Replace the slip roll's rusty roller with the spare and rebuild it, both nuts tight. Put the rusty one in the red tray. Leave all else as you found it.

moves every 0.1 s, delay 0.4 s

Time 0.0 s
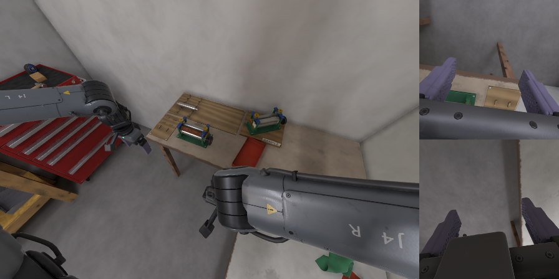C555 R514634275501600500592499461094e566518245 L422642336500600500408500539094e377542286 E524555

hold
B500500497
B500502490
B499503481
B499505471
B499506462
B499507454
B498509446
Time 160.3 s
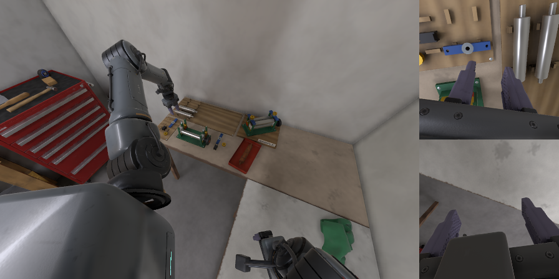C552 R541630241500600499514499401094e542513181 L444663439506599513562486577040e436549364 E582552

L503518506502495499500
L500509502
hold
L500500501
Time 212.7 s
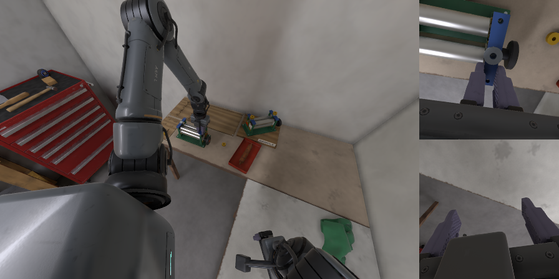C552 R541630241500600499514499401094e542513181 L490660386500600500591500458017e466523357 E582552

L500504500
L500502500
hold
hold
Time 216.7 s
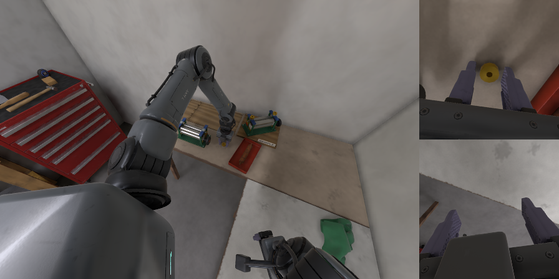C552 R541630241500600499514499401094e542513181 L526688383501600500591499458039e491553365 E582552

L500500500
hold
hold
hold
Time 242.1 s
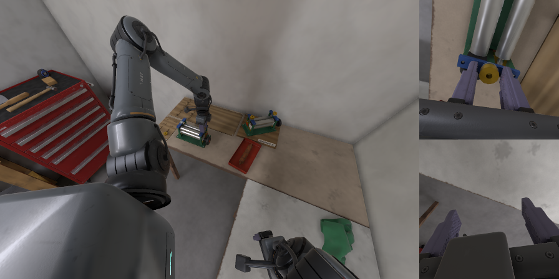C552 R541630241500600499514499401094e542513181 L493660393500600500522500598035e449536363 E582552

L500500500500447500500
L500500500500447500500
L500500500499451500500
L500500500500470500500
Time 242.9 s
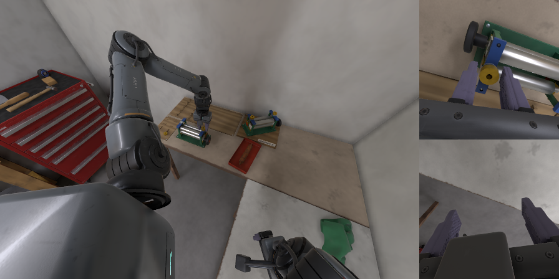C552 R541630241500600499514499401094e542513181 L493660393500600500402500520035e442544364 E582552

hold
hold
hold
hold
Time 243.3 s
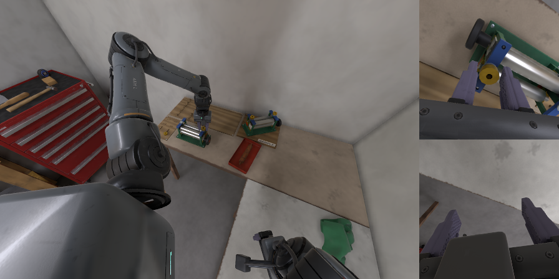C552 R541630241500600499514499401094e542513181 L493660393500600500400500510035e441544364 E582552

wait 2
L500500500500523500500
L500500500500545500500
L500500500500552500500
L500500500500553500500e509489498
L500500500500553500500
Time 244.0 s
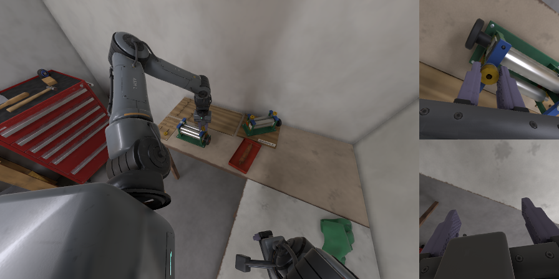C552 R541630241500600499514499401094e542513181 L493660393500600500401500510026e441544364 E582552

L500500500500553500500
L501500500500553500500
L501500500500553500500
L501500500500553500500
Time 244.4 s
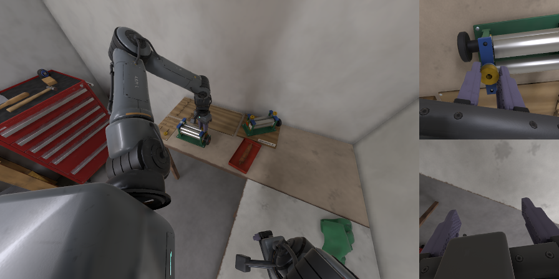C552 R541630241500600499514499401094e542513181 L493660393500600500433500574026e444541364 E582552

L500500500500553500500
L500500500500553500500
L500500500500553500500
L501500500500553500500e515489497
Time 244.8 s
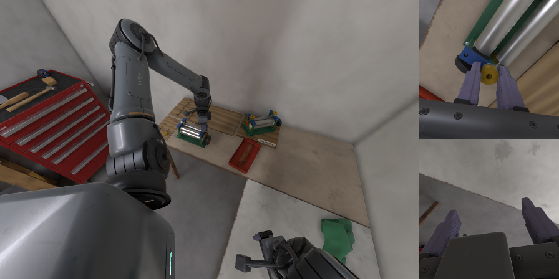C552 R541630241500600499514499401094e542513181 L493660393500600500507500600026e448537363 E582552

L501500500500553500500
L500500500500553500500
L500500500500553500500
L500500500500553500500
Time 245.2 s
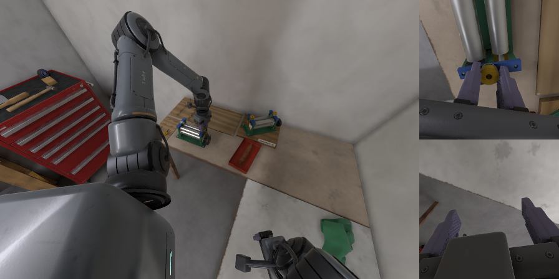C552 R541630241500600499514499401094e542513181 L493660393500600500577500564026e453533362 E582552

L500500500500553500500
L500500500500553500500
L500500500500553500500e521492495
L500500500500553500500
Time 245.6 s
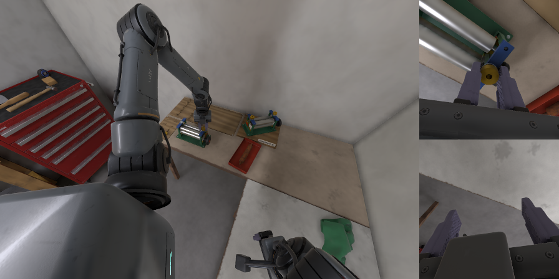C552 R541630241500600499514499401094e542513181 L493660393500600500599500489026e459529361 E582552

L500500500500553500500
L500500500500553500500
L500500500500553500500
L500500500500552500500
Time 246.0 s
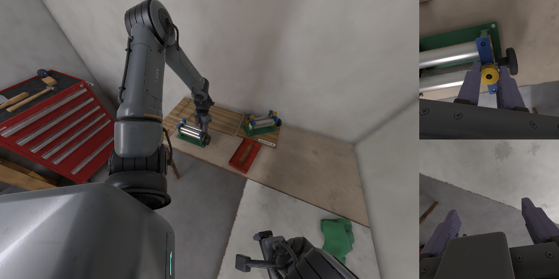C552 R541630241500600499514499401094e542513181 L493660393500600500561500420026e467526359 E582552

L500500500500552500500e523498494
L500500500500553500500
L500500500500553500500
L500500500500553500500
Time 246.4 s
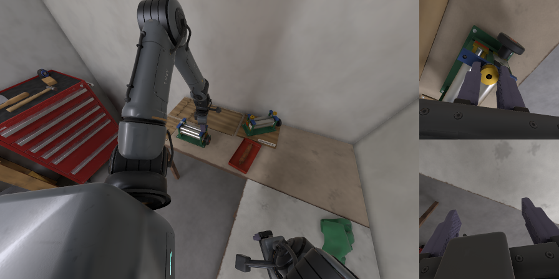C552 R541630241500600499514499401094e542513181 L493660393500600500484500401026e475524357 E582552

L500500500500549500510
L500500500500531500508
hold
hold
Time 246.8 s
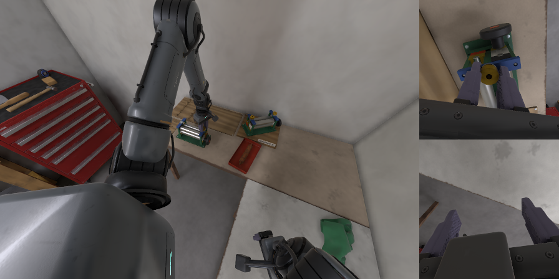C552 R541630241500600499514499401094e542513181 L493660393500600500418500442026e485524354 E582552

hold
L500500500500500500500
hold
hold
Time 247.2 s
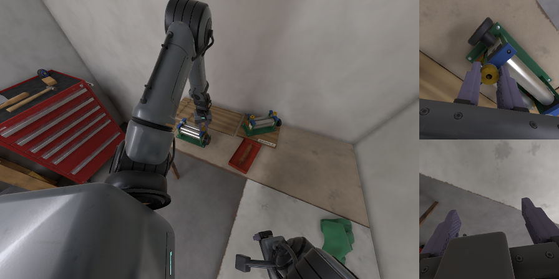C552 R541630241500600499514499401094e542513181 L493660393500600500401500486026e490524353 E582552

L500500500500477500500
L500500500500455500500e484498504
L500501500500448500500
L500500500500447500500
L500500500500446500500
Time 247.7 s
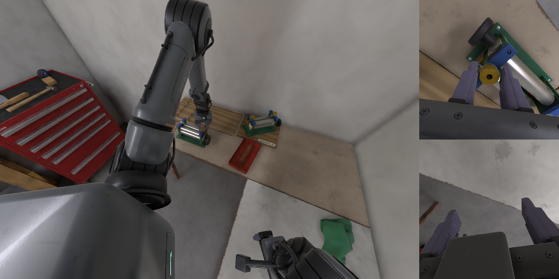C552 R541630241500600499514499401094e542513181 L493660393500600500401500486034e490524353 E582552

L500500500500447500500
L500500500500447500500
L500500500500447500500e483503505
L500500500500447501500
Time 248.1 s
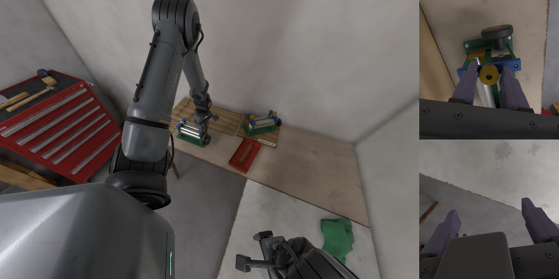C552 R541630241500600499514499401094e542513181 L493660393500600500436500423034e482523355 E582552

L500500500500447501500
L500500500500447500500
L500500500500447500500
L500500500500447500500
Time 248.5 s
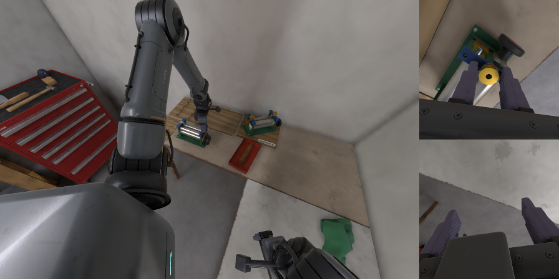C552 R541630241500600499514499401094e542513181 L493660393501600500511500401034e472524358 E582552

L500500500500446500500
L500500500500447500500
L500500500500447501500e488507503
L500500500500447501500
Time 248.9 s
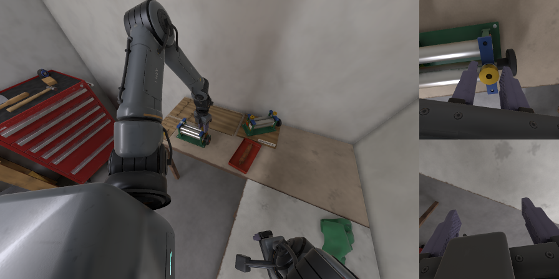C552 R541630241500600499514499401094e542513181 L493660393500600500580500440034e464527360 E582552

L500500500500447500500
L500500500500447500500
L500501500500447500500
L500500500500447500500
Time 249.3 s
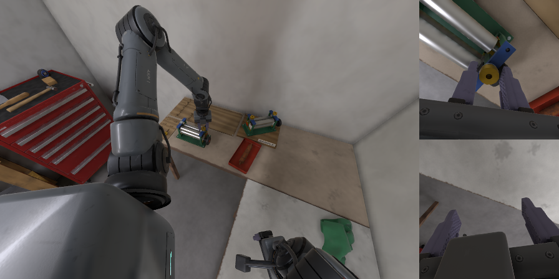C552 R541630241500600499514499401094e542513181 L493660393500600500599500517034e457531361 E582552

L500500500500446500500
L500500500500446500500
L500500500500451500500
L500500500500470500500
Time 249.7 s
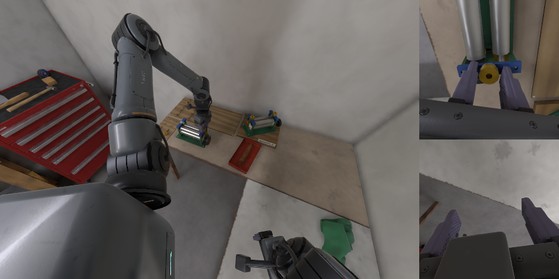C552 R541630241500600499514499401094e542513181 L493660393500600500556500583034e451535363 E582552

L500500500500489500500
hold
L500500500500500500466
hold
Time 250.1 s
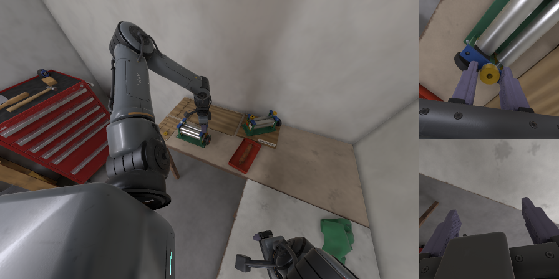C552 R541630241500600499514499401094e542513181 L493660393500600500481500598034e446539364 E582552

hold
hold
hold
hold
hold
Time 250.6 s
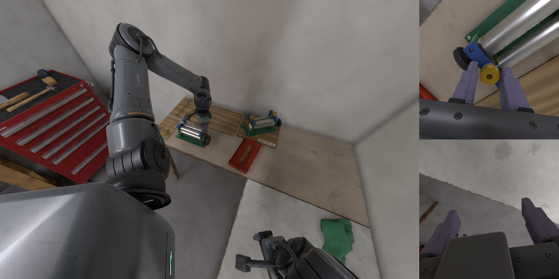C552 R541630241500600499514499401094e542513181 L493660393500600500471500596034e446540364 E582552

hold
L500500500500522500500
L500500500500543500500e510491498
L500500500500550500500
L500500500500550500500
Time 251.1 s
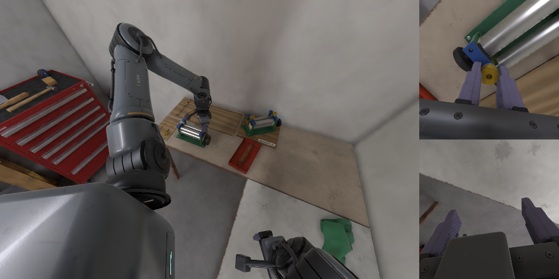C552 R541630241500600499514499401094e542513181 L493660393500600500471500596025e446540364 E582552

L500500500500550500500
L500500500500550500500
L500500500500551500500
L500500500500551500500
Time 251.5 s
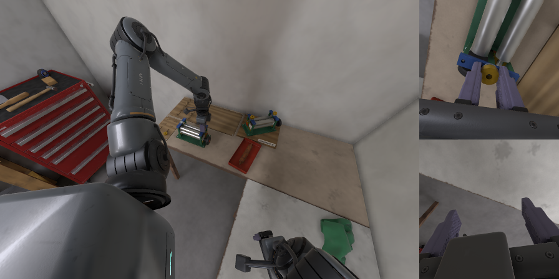C552 R541630241500600499514499401094e542513181 L493660393500600500531500595025e449536363 E582552

L500500500500550500500
L500500500500550500500e517490497
L500500500500550500500
L500500500501550500500
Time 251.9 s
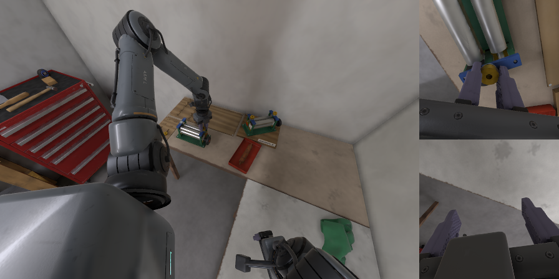C552 R541630241500600499514499401094e542513181 L493660393501600500588500547025e453533362 E582552

L500500500501551500500
L500500500500549500500
L500500500500541500500
L500500500500532500500
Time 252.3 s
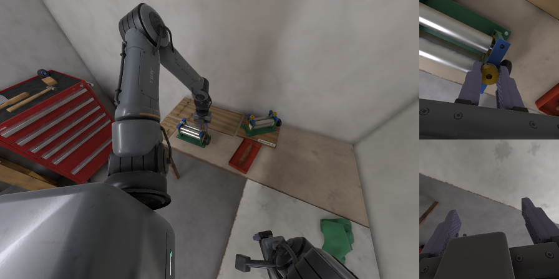C552 R541630241500600499514499401094e542513181 L493661393500600500596500473025e460529361 E582552

L500500500500528500500
L500500500500528500500
L500500500500528500500
L500500500500527500500e513497496
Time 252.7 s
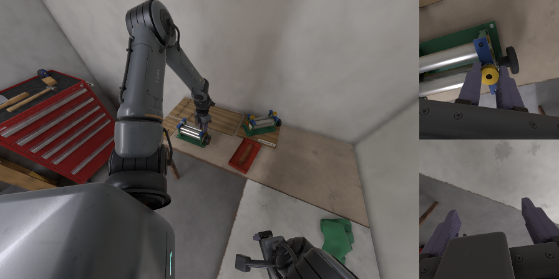C552 R541630241500600499514499401094e542513181 L493661393500600500559500419025e466527359 E582552

L500500500500498500500
hold
hold
hold
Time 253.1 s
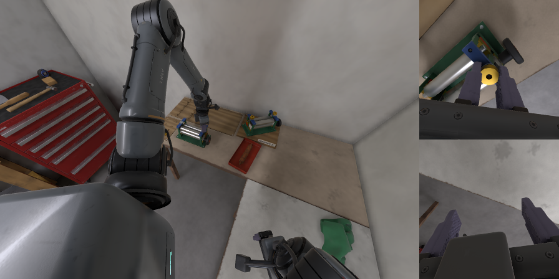C552 R541630241500600499514499401094e542513181 L493661393500600500522500403025e470526358 E582552

hold
L500500500500512500500
L500500500500525500500
L500500500500521500500
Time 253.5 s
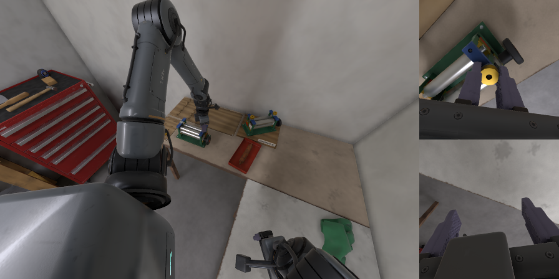C552 R541630241500600499514499401094e542513181 L493660393500600500527500404025e471525358 E582552

hold
hold
L500500500500503500517
hold
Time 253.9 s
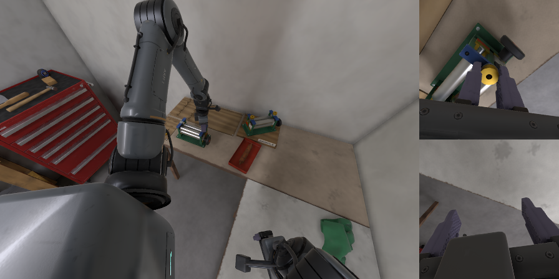C552 R541630241500600499514499401094e542513181 L493660393500600500508500400025e472525358 E582552

hold
hold
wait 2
L500498500
L499490500
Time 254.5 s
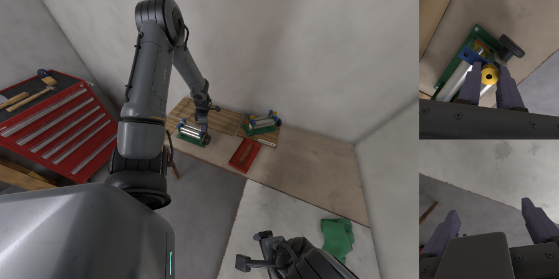C552 R541630241500600499514499401094e542513181 L493660393500600500505500400025e473525358 E582552

L496483501500498500500
L482482504500492500500
L466485506500486500500
L457492508500483500500
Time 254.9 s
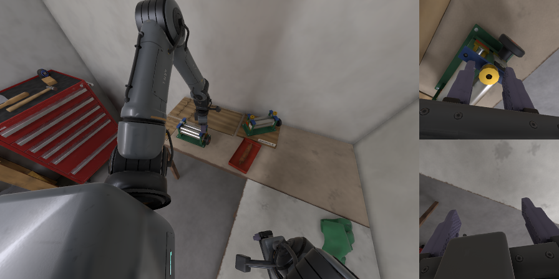C552 R541630241500600499514499401094e542513181 L493660393500600500503500400042e473524357 E582552

L454498508500481500500
L453501508500481500500
L453501508500481500500
L454501509500481500500
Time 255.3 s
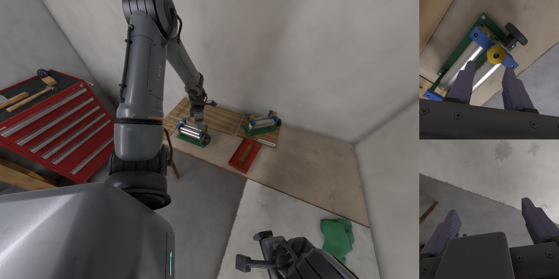C552 R541630241500600499514499401094e542513181 L485653395500600500515500401042e468519354 E582552

L454501509500481500500
L454501509500481500500
L454501508499481500500
L457503508500482500500
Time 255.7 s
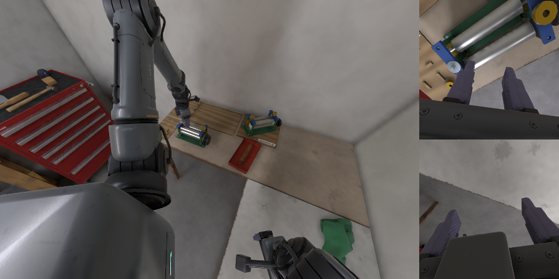C552 R541630241500600499514499401094e542513181 L465652398501600500542500409042e459519354 E582552

L460506507500482501500
L467513506500481501500
L474519505500481500500
L482526503500481500500
